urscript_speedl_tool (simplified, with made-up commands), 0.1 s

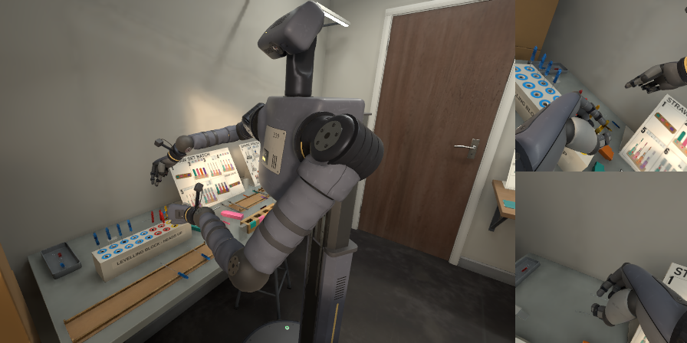R -445 380 964, -27 90 -33, -77 0 63, 5, tips 15 32 125, 15 61 125, 7 43 74, -10 40 66, -21 39 59. L -310 444 867, -17 31 94, 98 2 17, 6, tips 15 -32 125, 16 -61 126, 7 -44 74, -10 -40 66, -21 -39 60. Base. Camera 603, 0 32 95, 100 -1 0

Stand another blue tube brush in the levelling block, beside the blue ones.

right: speedl(in_tool([0.000, 0.000, 0.000, 0.00, 0.00, 0.00]), a=5)
right: rq_move(240)
right: set_thumb([0.000, 0.000, 0.000])
right: set_index([0.000, 0.000, 0.000])
right: set_middle([0.000, 0.000, 0.000])
right: set_ring([0.000, 0.000, 0.000])
right: set_little([0.000, 0.000, 0.000])
left: speedl(in_tool([0.071, 0.048, -0.068, 0.07, -0.79, 0.38]), a=5)
left: rq_move(240)
left: set_thumb([0.000, 0.000, 0.000])
left: set_index([0.000, 0.000, 0.000])
left: set_middle([0.000, 0.000, 0.000])
left: set_ring([0.000, 0.000, 0.000])
left: set_little([0.000, 0.000, 0.000])
set_base([0.000, 0.000, 0.00])
